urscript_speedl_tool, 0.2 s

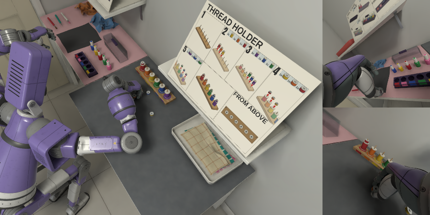R -150 1058 804, 3 100 2, 78 -4 62, 12, tips 15 33 125, 21 60 125, 4 60 125, -13 55 122. L -597 879 1022, 16 94 30, -44 34 -83, 40, tips 15 -19 124, 21 -74 126, 4 -74 125, -13 -74 122. Base. Camera 1081, 0 83 56, 100 0 0

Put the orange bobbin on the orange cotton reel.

speedl(in_tool([0.004, 0.012, -0.059, 0.00, 0.00, 0.00]), a=5) # right
rq_move(255) # right
set_thumb([0.000, 0.000, 0.000]) # right
set_index([0.000, 0.000, 0.000]) # right
set_middle([0.000, 0.000, 0.000]) # right
set_ring([0.000, 0.000, 0.000]) # right
speedl(in_tool([0.000, 0.000, 0.000, 0.00, 0.00, 0.00]), a=5) # left
rq_move(149) # left
set_thumb([0.000, 0.000, 0.000]) # left
set_index([0.000, 0.000, 0.000]) # left
set_middle([0.000, 0.000, 0.000]) # left
set_ring([0.000, 0.000, 0.000]) # left
set_base([0.000, 0.000, 0.00])
